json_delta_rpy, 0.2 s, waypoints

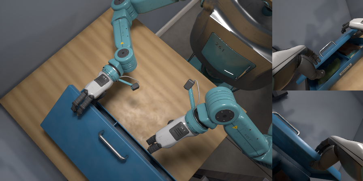R 685 -224 1033, 82 0 -57, 57 0 82, 33, tips 16 22 124, 21 70 126, 4 70 125. L 588 15 1090, 17 -14 -98, -97 13 -19, 31, tips 15 -24 124, 21 -69 125, 4 -70 125. Base. Camera 682 9 1773, -22 -20 -96, -69 72 1

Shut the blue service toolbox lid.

{"right": {"position": {"x": -5.2, "y": 0.6, "z": -7.2}, "rotation": {"roll": 0.1, "pitch": -0.4, "yaw": 0.0}, "grip": 0.36, "thumb": {"thumb_x": 0.1, "thumb_y": 0.0, "thumb_z": 0.0}, "index": {"index_x": 0.0, "index_y": 1.3, "index_z": 0.0}, "middle": {"middle_x": 0.0, "middle_y": 1.2, "middle_z": 0.0}}, "left": {"position": {"x": 10.9, "y": -10.8, "z": -2.1}, "rotation": {"roll": 0.1, "pitch": 0.7, "yaw": 0.8}, "grip": 0.31, "thumb": {"thumb_x": -0.1, "thumb_y": -0.4, "thumb_z": 0.0}, "index": {"index_x": 0.0, "index_y": 0.7, "index_z": 0.0}, "middle": {"middle_x": 0.0, "middle_y": -0.2, "middle_z": 0.0}}}
